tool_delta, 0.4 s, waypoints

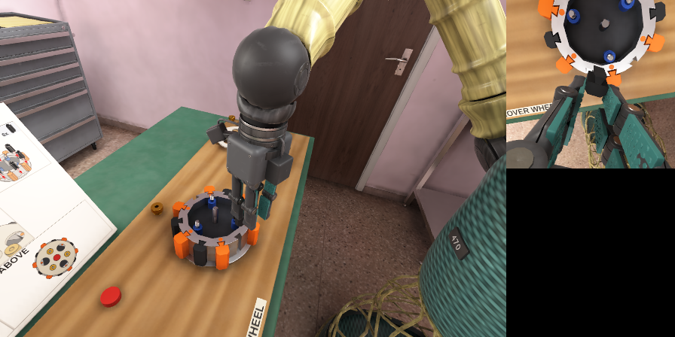R 28 306 289, 0 100 0, 69 -1 72, 22. Camera 463, 6 60 80, 99 -10 0

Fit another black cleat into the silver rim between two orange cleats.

R487495526500499499478
